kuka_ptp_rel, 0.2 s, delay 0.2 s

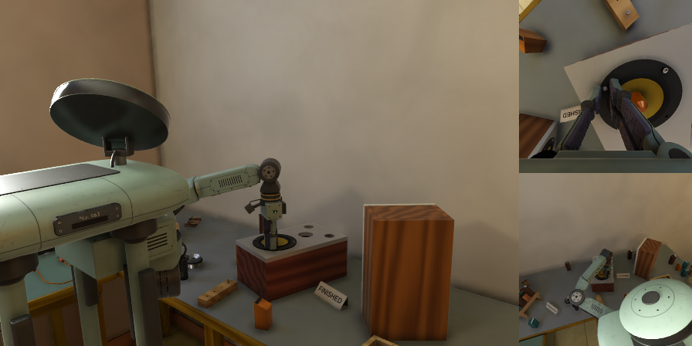R joints -57 104 71 106 71 103 159, 674 13 173, 1 0 -100, 55 84 0, 13. Torso joints 604. Base. Camera -332 -899 701, 71 67 -21, 69 -73 -3

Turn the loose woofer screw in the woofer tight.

PTP_REL {A1 -0.75, A2 1.91, A3 1.34, A4 -0.08, A5 -1.26, A6 -1.78, A7 -16.20}
